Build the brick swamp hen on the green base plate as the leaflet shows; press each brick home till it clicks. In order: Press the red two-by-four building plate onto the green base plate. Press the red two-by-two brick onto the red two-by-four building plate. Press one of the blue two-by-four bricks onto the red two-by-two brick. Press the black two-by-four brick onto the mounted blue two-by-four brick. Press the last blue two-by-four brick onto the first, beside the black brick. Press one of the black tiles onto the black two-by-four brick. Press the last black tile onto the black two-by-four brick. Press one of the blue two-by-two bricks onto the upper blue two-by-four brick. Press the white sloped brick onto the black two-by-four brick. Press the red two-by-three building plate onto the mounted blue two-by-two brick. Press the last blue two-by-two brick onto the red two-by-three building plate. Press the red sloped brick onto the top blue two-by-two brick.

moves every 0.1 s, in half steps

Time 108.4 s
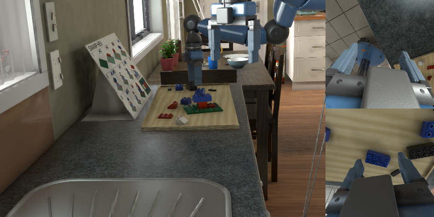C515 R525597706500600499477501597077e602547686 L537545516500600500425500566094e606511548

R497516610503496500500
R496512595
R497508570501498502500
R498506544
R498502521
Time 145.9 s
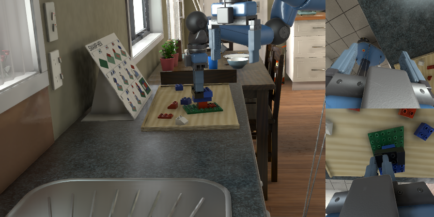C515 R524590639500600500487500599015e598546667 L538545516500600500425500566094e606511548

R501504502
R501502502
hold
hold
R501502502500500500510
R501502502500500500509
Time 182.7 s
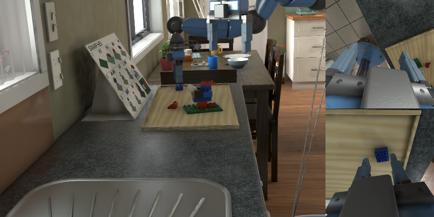C515 R509599729500600500489500599046e589540722 L541545556500600500425500566094e609512587

B498495500
hold
hold
hold
hold
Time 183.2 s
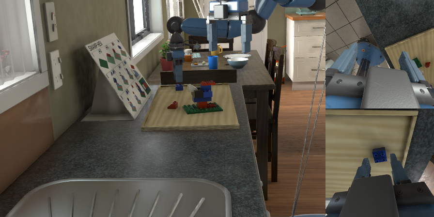C515 R509599730500600500489500599046e589540723 L540545556500600500425500566094e609512589

hold
R500500503
R494506502
R490510503
R491506502
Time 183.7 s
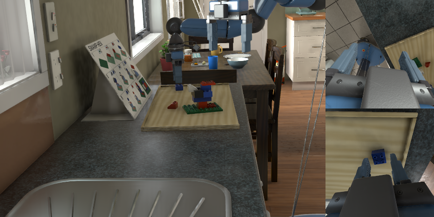C515 R508600730501600500489500599046e587540723 L541545557500600500425500566094e609511589

hold
hold
hold
hold
hold
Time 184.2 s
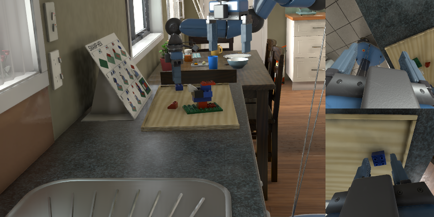C515 R507600730500600500489500599046e587539723 L540545557500600500425500566094e609511589

R502514499
R502530496
R502532496
R502522499
R502512499
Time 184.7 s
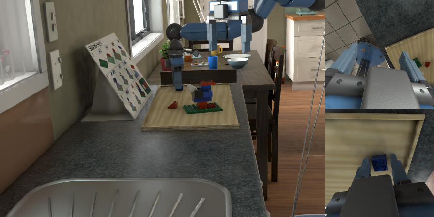C515 R508606730501600500489500599046e587539723 L540545557500600500425500566094e609511589

hold
hold
hold
R500498500500500500460
R500498500500500500460
R500500500500500500460
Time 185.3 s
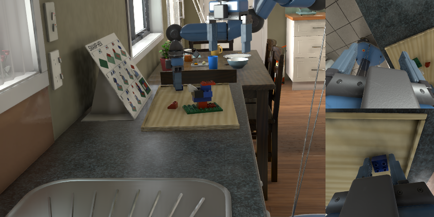C515 R508607730500600500489500599033e587539723 L540545557500600500425500566094e609511589

R500500500500500500460
hold
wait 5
R502486499
R503470490
R509460466
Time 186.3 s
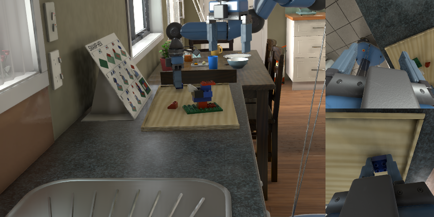C515 R508604729500600500489500599030e588540723 L540545557500600500425500566094e609511589

R516456438500498500500
R523460413
R527464395
R531468387
R531468387
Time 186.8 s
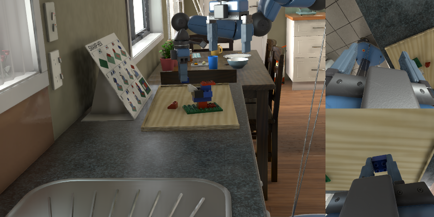C515 R514593705500600500488500599030e594543714 L540545557500600500425500566094e609511589

R529468389499498498500
R528468390
R528468390
R528468387498498501500
R528468387
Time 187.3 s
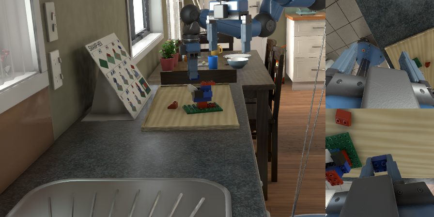C515 R522585674500600500487500599030e595542704 L540545557500600500425500566094e609511589

R529470389
R528476397
R523484410
R517494435
R510502460
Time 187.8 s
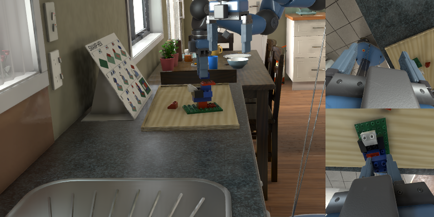C515 R529579649500600500487500599030e594539692 L540545556500600500425500566094e609511589

R506504481
R501504494
R500502500
hold
hold
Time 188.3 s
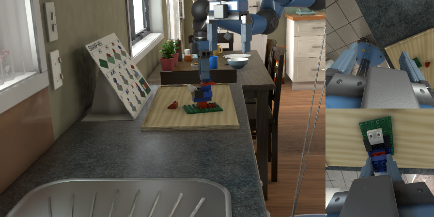C515 R530580646500600500487500599030e594538691 L540545557500600500425500566094e609511589

R500504500
R500506500
R500506500
R500506500
R501506502
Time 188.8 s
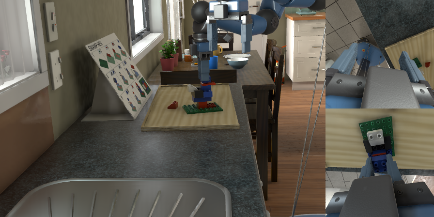C515 R530582646500600500487500599030e594538691 L540545557500600500425500566094e609511589

R501506502
R501510502
R501514502
R501514502
R501514502
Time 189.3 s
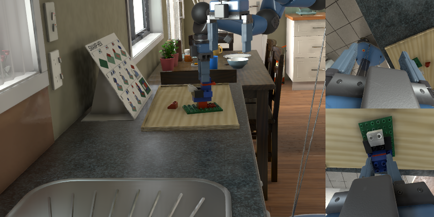C515 R530583646500600500487500599030e594538691 L541545557500600500425500566094e609511589

hold
hold
R500510500
R500504500
R500502500
R500500500
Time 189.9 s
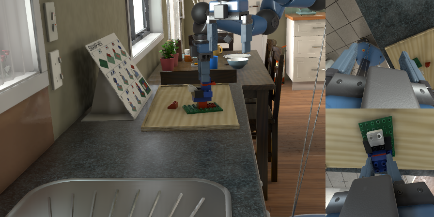C515 R530583646500600500487500599030e594539692 L540545557500600500425500566094e609512589

hold
hold
R501500502500500500510
R501500502500500500509
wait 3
R500498500
hold
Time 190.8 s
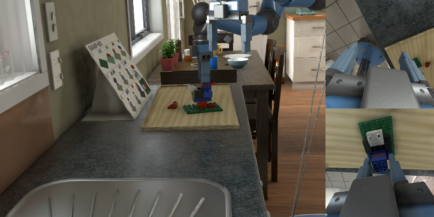C515 R530583646500600500487500599039e594539692 L540545557500600500425500566094e609511589

hold
hold
R500486500500500500506
R494470502500494500500
R476466508500474500500
R458470517500450500500
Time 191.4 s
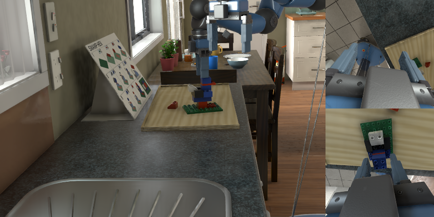C515 R528578647500600500478500598045e592537691 L541545557500600500425500566094e609511589

R452484519500430500500
R453496517500418500500
R459506515500414500500
R464512512500414500500
R468518511501414502500
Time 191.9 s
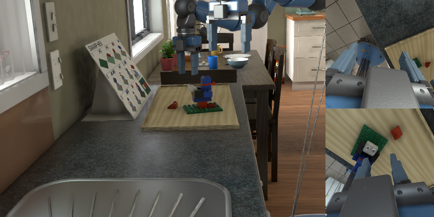C515 R515577651501600500418501557045e584532690 L540545557500600500425500566094e609512589

R473522510501414502500
R477526510500412500500
R479528508500412500500
R480530507498414501500
R482530506498414501500
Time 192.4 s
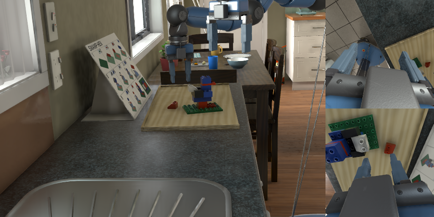C515 R509585653501600500402501478045e579529691 L540545557500600500425500566094e609512589

R485534506501414502500
R485536506501414502500
R485540506500414500500
R485542506498416501500
R485540506498428501500
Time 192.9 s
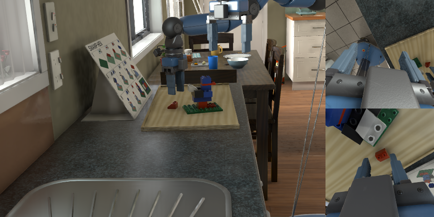C515 R504595655501600500448500414045e575525690 L540545557500600500425500566094e609512589

R486536505500448500500
R492520503500472500500
hold
R500498500
hold
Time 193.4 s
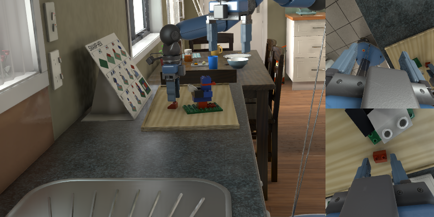C515 R502601656501600500471500404045e572522689 L540545557500600500425500566094e609512589

hold
R502508499
R502518499
R500524500
R500524500
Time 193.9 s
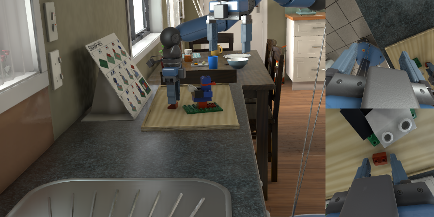C515 R502604655501600500471500404045e571520689 L540545557500600500425500566094e609511589

R500520500
R502514499
hold
hold
hold
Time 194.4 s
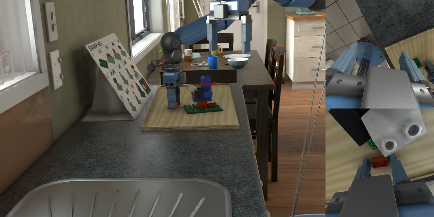C515 R503607655501600500471500404045e569517688 L540545557500600500425500566094e609511589

R501500502
R501500502500500500460
R500500500500500500460
R500498500500500500460
R500498500
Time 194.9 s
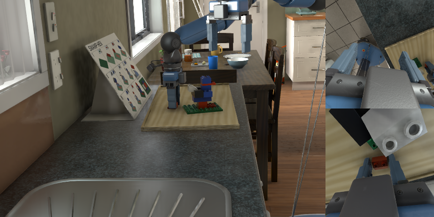C515 R503607655501600500471500404033e569517688 L540545557500600500425500566094e609511589

R501500502500500500460
hold
hold
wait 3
R500484500
R502466499500506500500
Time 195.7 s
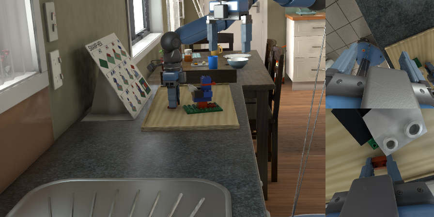C515 R502606655501600500471500404030e570518688 L540545557500600500425500566094e609511589

R510450497500530500500
R516440495500558500500
R518442494500576500500
R516448495500584500500
R514456495500586500500
